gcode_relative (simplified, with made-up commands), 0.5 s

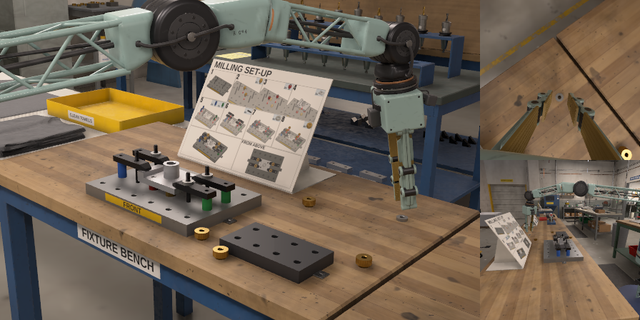R 1113 -434 913, 12 -12 -99, -71 -70 0, 43. Camera -124 -1056 1436, 70 63 -32, 67 -74 1

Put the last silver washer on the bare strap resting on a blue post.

G91 G1 X0.3 Y0.2 Z-31.4
